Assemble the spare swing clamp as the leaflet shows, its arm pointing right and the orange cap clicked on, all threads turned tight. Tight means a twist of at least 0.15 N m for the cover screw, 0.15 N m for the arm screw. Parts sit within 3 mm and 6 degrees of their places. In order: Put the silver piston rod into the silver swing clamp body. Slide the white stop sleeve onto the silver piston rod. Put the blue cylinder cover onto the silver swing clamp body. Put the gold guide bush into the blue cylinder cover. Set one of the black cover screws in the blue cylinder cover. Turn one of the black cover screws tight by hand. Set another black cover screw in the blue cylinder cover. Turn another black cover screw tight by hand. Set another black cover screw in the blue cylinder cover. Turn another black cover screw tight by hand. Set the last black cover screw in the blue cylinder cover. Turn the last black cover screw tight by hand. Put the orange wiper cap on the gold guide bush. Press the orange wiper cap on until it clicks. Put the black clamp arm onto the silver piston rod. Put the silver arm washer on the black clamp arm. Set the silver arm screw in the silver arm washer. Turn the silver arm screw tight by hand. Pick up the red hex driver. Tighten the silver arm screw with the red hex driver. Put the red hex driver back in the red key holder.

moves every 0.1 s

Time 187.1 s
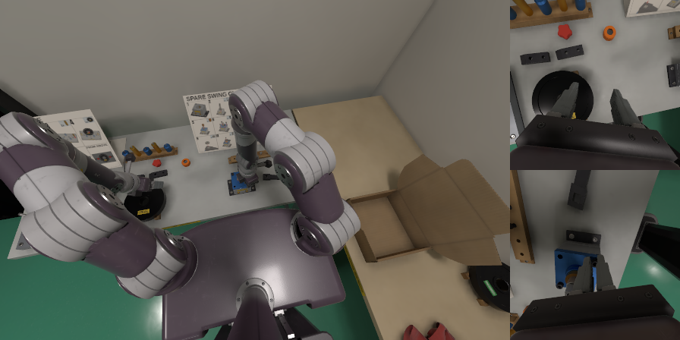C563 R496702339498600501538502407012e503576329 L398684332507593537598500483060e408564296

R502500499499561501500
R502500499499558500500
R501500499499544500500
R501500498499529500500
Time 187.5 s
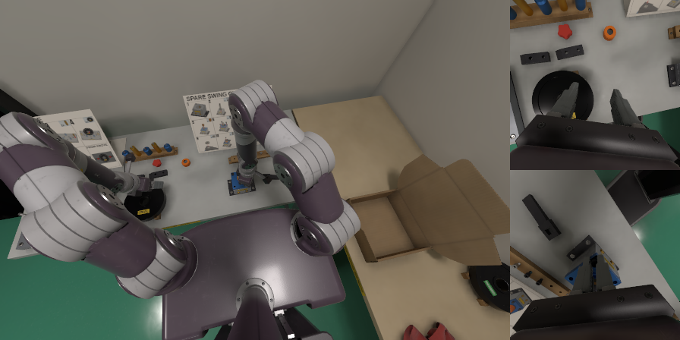C563 R496702339499600501460501408012e503576329 L398684332507593537598500483060e408564296

R501500498500521501500
R501500498500520501500
R501500499500520501500
R501500499499520500500
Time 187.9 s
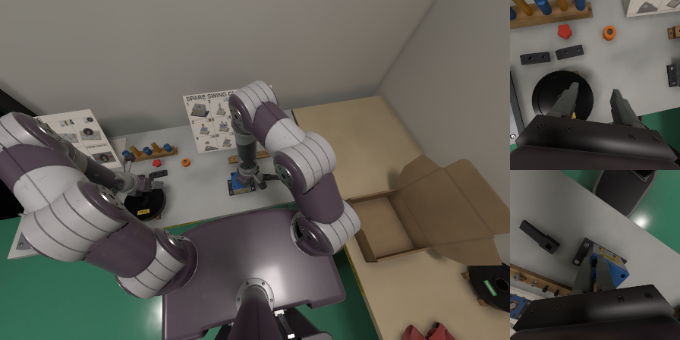C563 R496702339498600502434500425012e503576329 L398684332507593537598500483060e408564296

R501500499499520500500
R501500499500520501500
R501500499500520501500
R501500499500520501500
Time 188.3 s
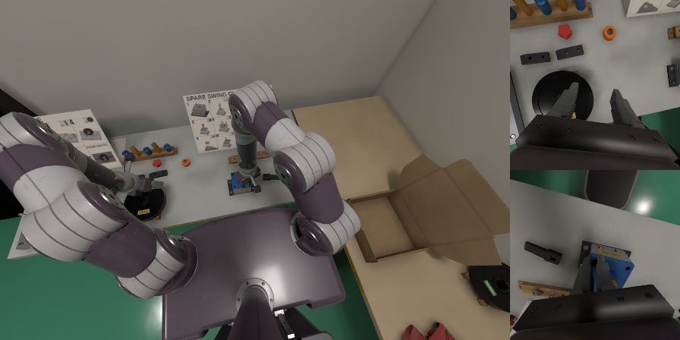C563 R496702339498600502417500444012e503576329 L398684332507593537598500483060e408564296

R501500499500499500500
hold
hold
hold
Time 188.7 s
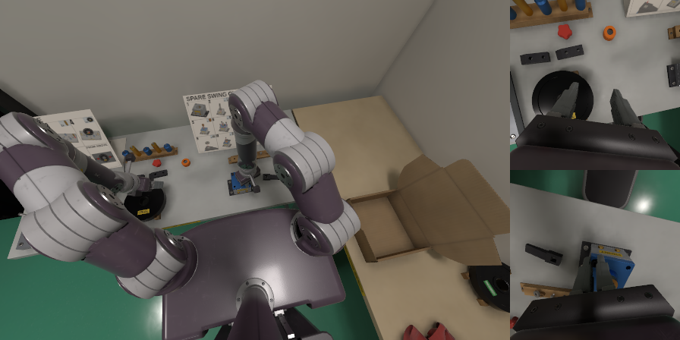C563 R496702339499600501415500447012e503576329 L398684332507593537598500483060e408564296

hold
R501500499500517500500
R501500499500536501500
R501500499500549501500
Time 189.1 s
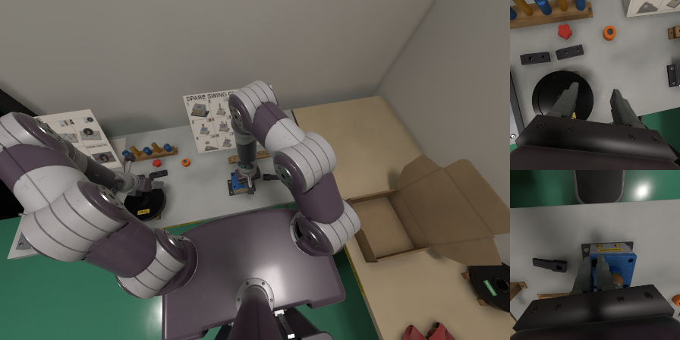C563 R496702339499600502402499478012e503576329 L398684332507593537598500483060e408564296

R501500499499556501500
R501500499499558501500
R501500499499559501500
R501500499500560501500
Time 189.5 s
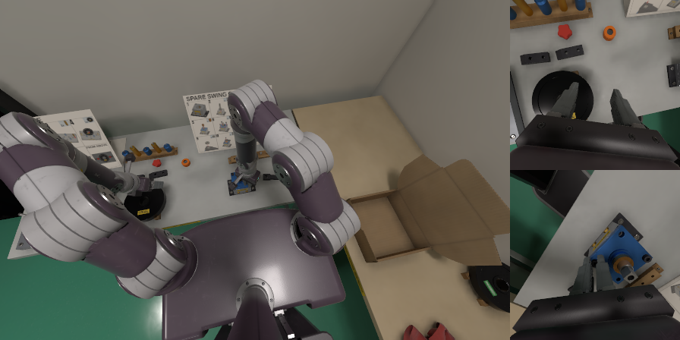C563 R496702338499600501420499560012e502576329 L398684332507593537598500483060e408564296

R501500499500560501500
R501500499500559501500
R501500499500559501500
R501500500500559501500
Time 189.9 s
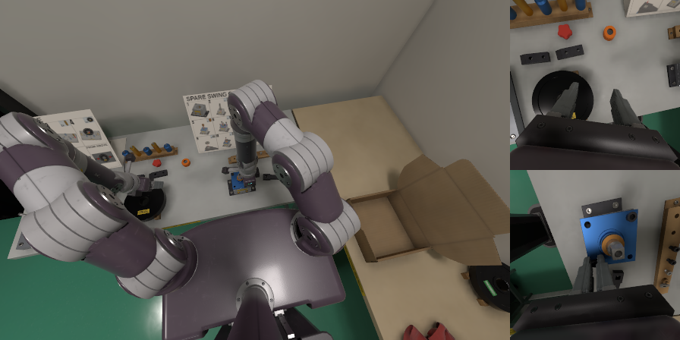C563 R496703338499600501494498600012e502576329 L398684332507593537598500483060e408564296

R501500500500557501500
R501500500500546501500e499500502
R501500500500535501500
R501500500500525501510
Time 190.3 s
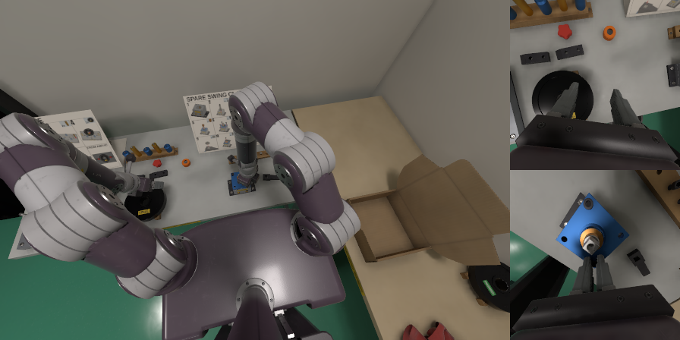C563 R496703339499600501554500584014e503577329 L398685332507593537598500483060e408565297

R501500500500501501508e506502493 Le499500500
R501499499501473500500
R502499498501453499500
R501499499501443499500
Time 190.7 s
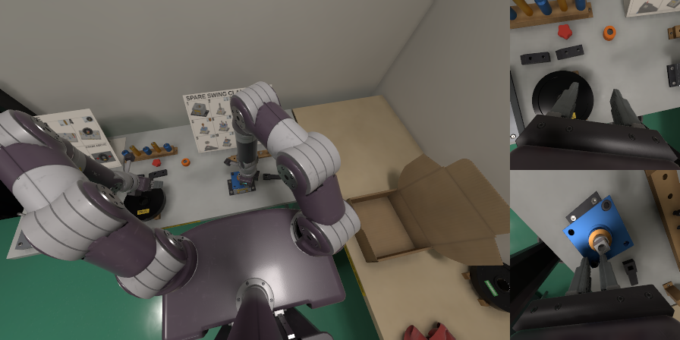C563 R496702339499600502514498599020e504576327 L398684332507593537598500483060e408563296

R501500499501439499500
R501500499500439499500
R502500499500439499500
R501499499500440500500
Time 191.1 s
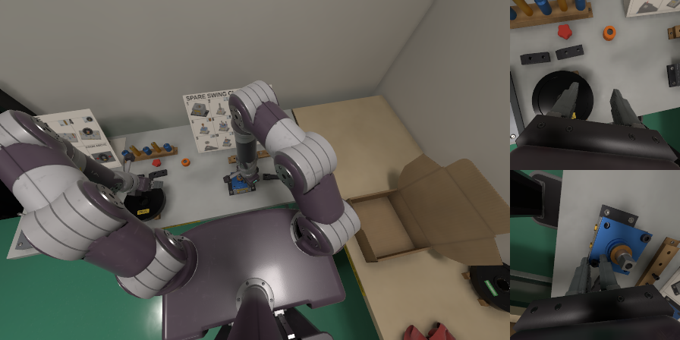C563 R496702339499600502432498573020e503576328 L398684332507593537598500483060e408563296

R501499499501439500500
R501500499501440500500e501501498
R502500499501440499500e499500502
R502500498500439499500e499500502
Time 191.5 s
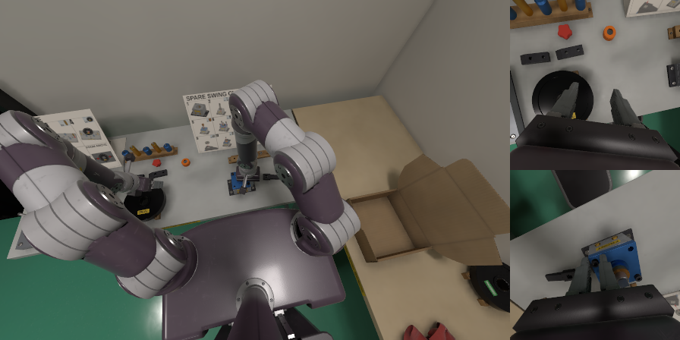C563 R496702339499600502400499493019e503576329 L398684332507593537598500483060e408564296

R501500499501440499500e499500501
R501500499501440499500e500500500
R501499499501440499500e500499500
R501499499501439500500e500500501
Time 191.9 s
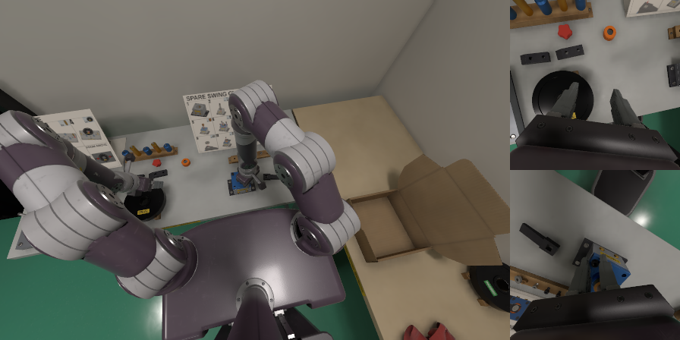C563 R496702339499600502443501418020e503576329 L398684332507593537598500483060e408563296

R501499499501440500500e500500501
R502500499501440499500e499500500
R502500499501439499500e499500500
R501500499501440499500e499500500
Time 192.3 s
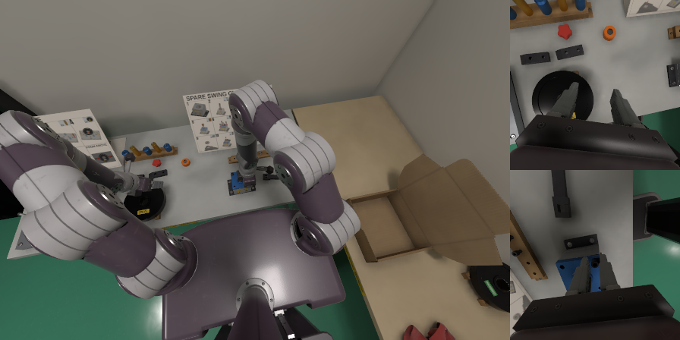C563 R496702339499600501527502404020e503576329 L398684332507593537598500483060e408563296

R501500499501440500500
R501499499501439500500e500500499
R501499500501440499500e500500500
R501499500501440499500e499500500
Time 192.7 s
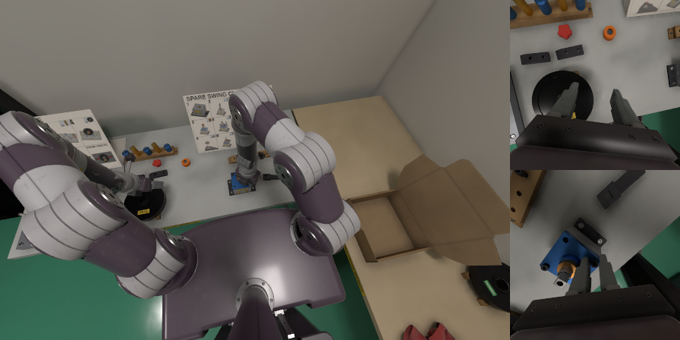C563 R496703339499600502592502460020e503577329 L398685332507593537598500483060e408564297

R501500499501446500500e500500500
R501500499501456500480e501500500
R501499500501488500500e501500500
R501499500500523501500e500500501
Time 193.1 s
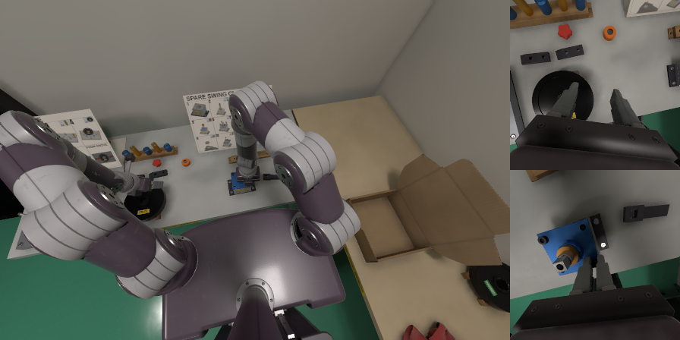C563 R496703339499600502600501499012e503576329 L398684332507593537598500483060e408564297

R501499500500547501500e500500501
R501499500500557501500e499500501
R501499500500560501500e499500501
R501499500499561501500e500500501
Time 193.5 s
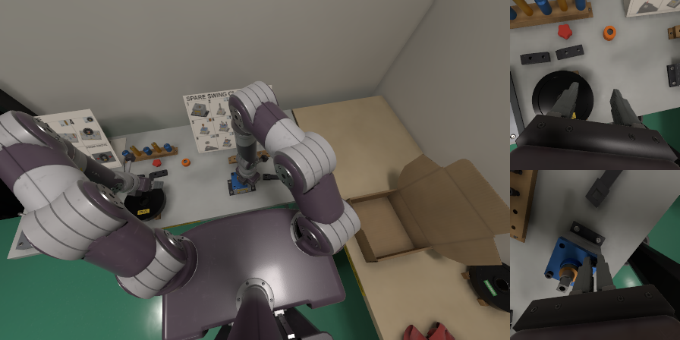C563 R496703339499600502567502426012e503576329 L398684332507593537598500483060e408564297

R501499500499560501500e500500501
R502500500499560501500e500500501
R502500500500560501500e499500501
R502500500499561501500e500500500
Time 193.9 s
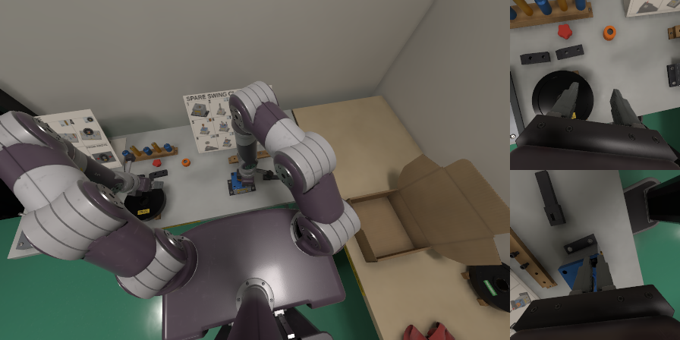C563 R496703339499600502485502401012e503576329 L398684332507593537598500483060e408564297

R502500500499561501500e499500501
R501500499499560501500e499501501
R501500499499560501500e499501500
R501500499499561501500e500501500
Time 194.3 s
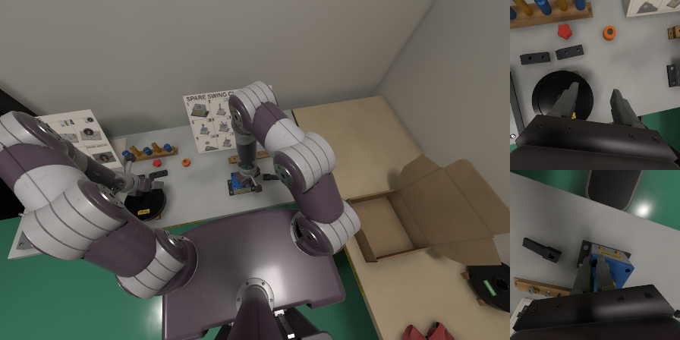C563 R496703339499600502414500449012e503577329 L398685332507593537598500483060e408564297

R501500499499561501500e500501500
R501500499499561501500e501501500
R501500499499561501500e501501500
R501500499499561501500e501501500
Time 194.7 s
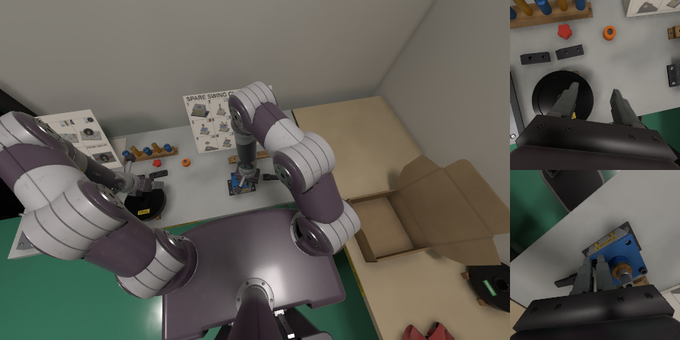C563 R496703339499600502406499535012e503577329 L398685332507593537598500483060e408564297

R501500499499561501500e501501500
R501500499500561501500e501501500
R501500499500561501500e502501497
R501499499500479500500
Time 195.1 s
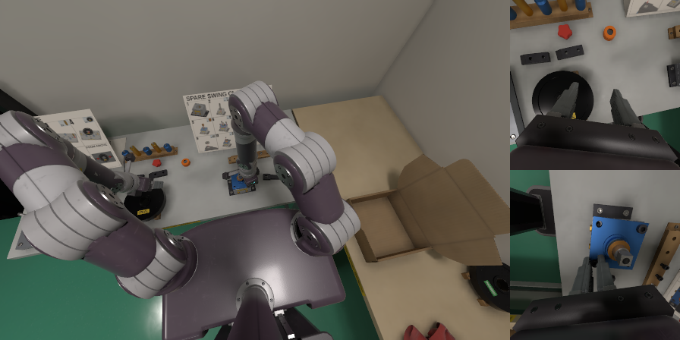C563 R496702339499600502458498591013e503576329 L398684332507593537598500483060e408563296

hold
hold
hold
hold
R501500499500501500510
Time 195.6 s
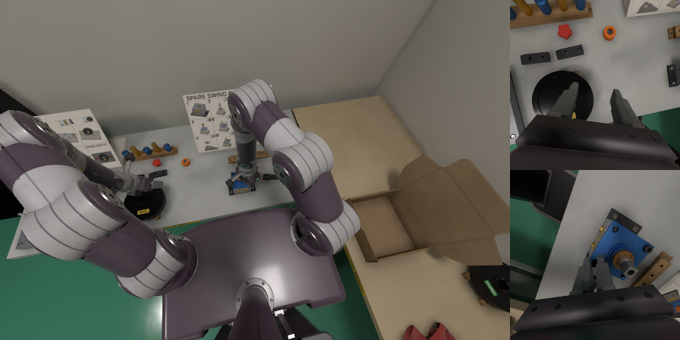C563 R496702339499600501425498566012e502576329 L398684332507593537598500483060e408563296

R501500499500501500508
hold
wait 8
Re498500503
R502497499e498497504
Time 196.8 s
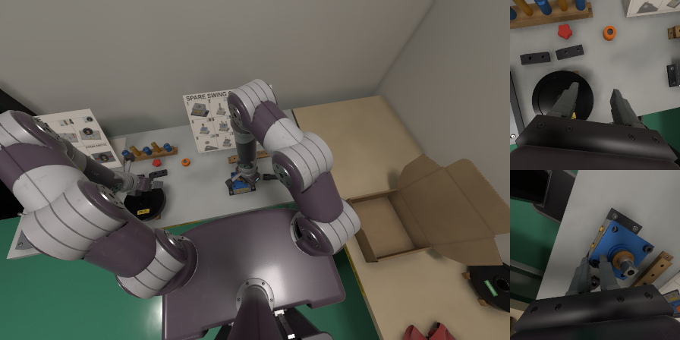C563 R496702339499600501426499567020e502576330 L398684332507593537598500483060e408563296

R502491499e500492500
R501482500e505484493
R502469499e509472488
R501458501500496500507
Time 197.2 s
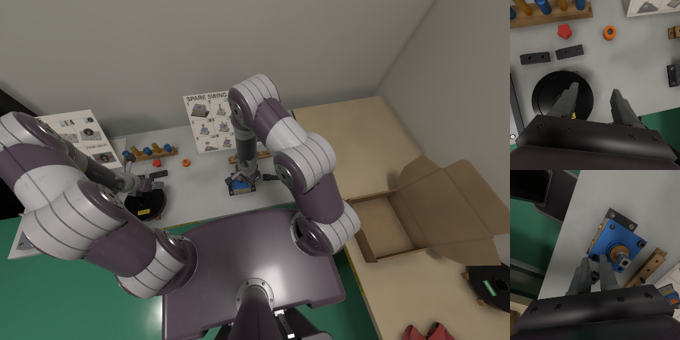C563 R496696339499600502426498567020e504570327 L398685332507593537598500483060e408564296

R501458508500484500500
R500467517500472500500
R500484525499463499500
R500499529500457499500
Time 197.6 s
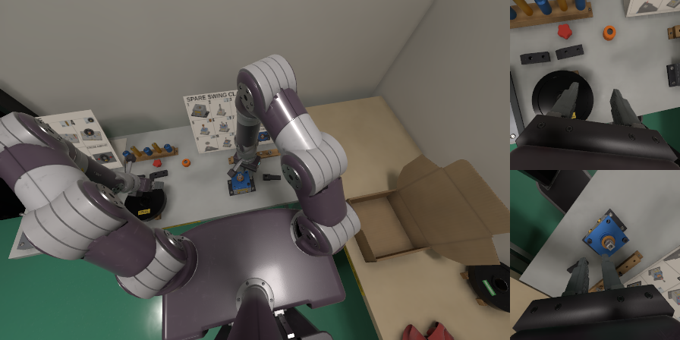C563 R496683345499600501407498537027e509560325 L398685332507593537598500483060e407565297

R500509530500455499500
R500513530500454499500
R501514529501455500500
R501513529501454500500
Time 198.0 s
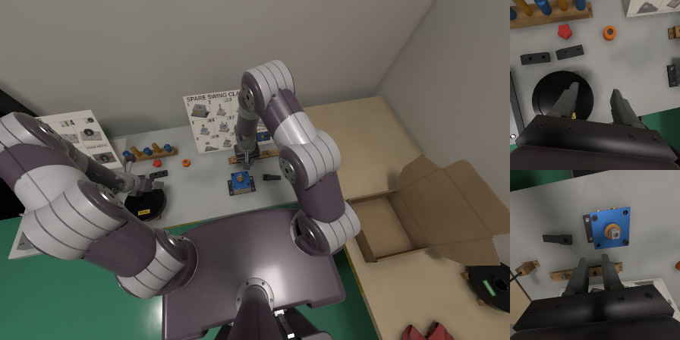C563 R496688358499600500404499473027e510567331 L398685332507593537598500483060e408565297

R500513529501455500500
R500514530501455500500
R500514530501455500500
R500514529501455499500
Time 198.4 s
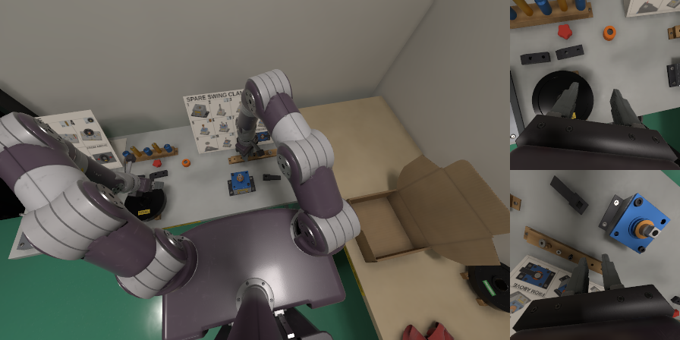C563 R495694370499600500440500420027e511577338 L398685332507593537598500483060e408565297

R500514529501455500500
R500516528501457500500
R500519525501462500500
R501521520501469500500
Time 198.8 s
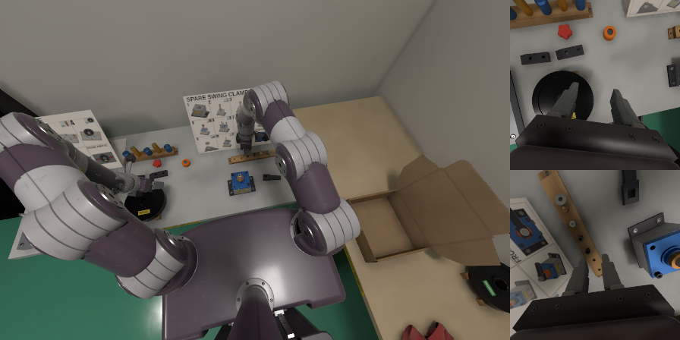C563 R495701382500600500497500400027e512588343 L398685332507593537598500483060e408565296

R501519512501481500500
R501514505502492500500
hold
R501501499
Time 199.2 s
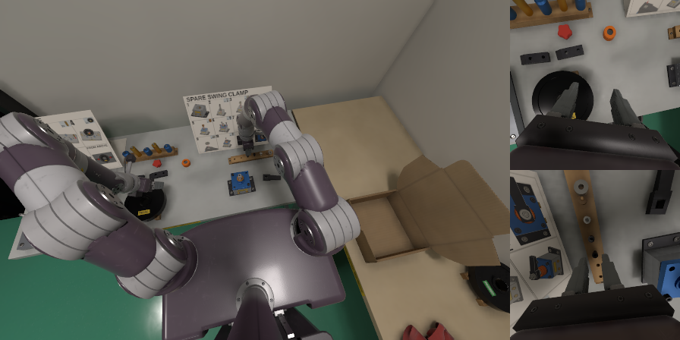C563 R495707385500600501515501401027e512595344 L398685332507593537598500483060e408564296

R501499499500500500500
hold
hold
R500506500
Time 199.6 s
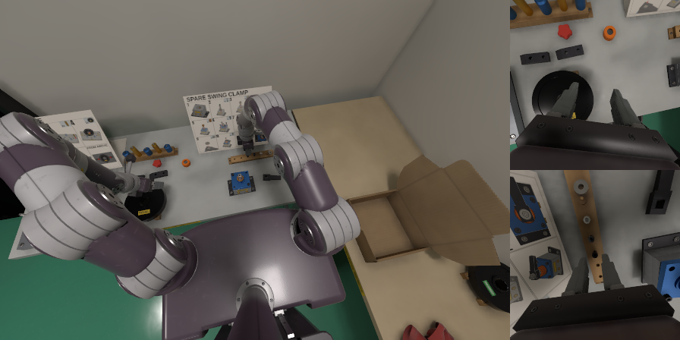C563 R495707386500600501515501401027e512596345 L398685332507593537598500483060e408565296

R500514500500499501500
R501519499
R501518499
R501514499
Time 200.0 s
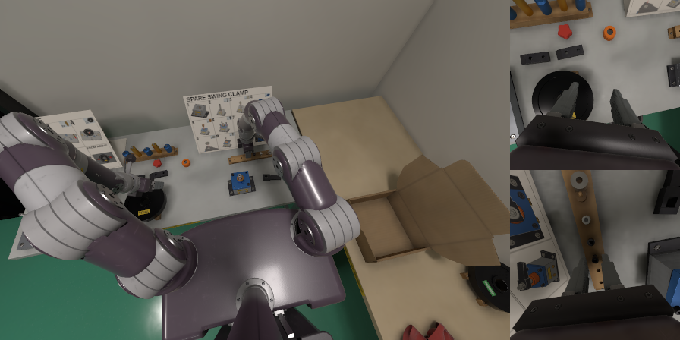C563 R495714386499600500516500401027e512602345 L398685332507593537598500483060e408565296

R501508499
R501503499
hold
hold
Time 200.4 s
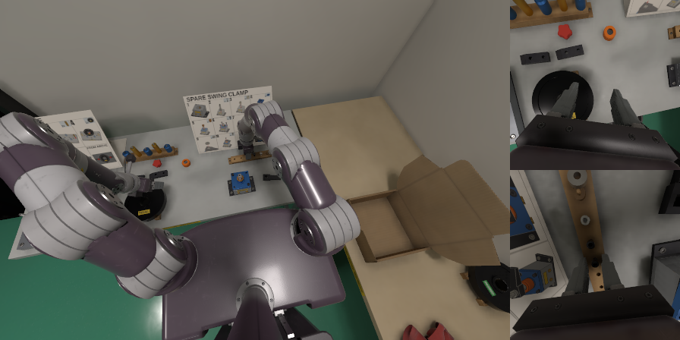C563 R495717386499600500516501401027e512604345 L398685332507593537598500483060e408565296

R501499500501500500473
hold
hold
hold
R501498499
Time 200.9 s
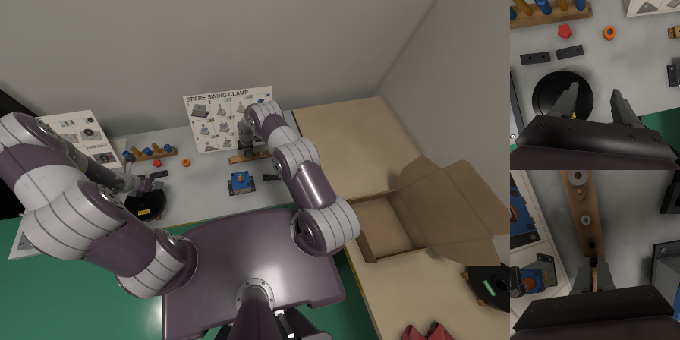C563 R495717386499600501516501401012e512604345 L398685332507593537598500483060e408565296

R501492499
R501487499
R501484498
R501484499
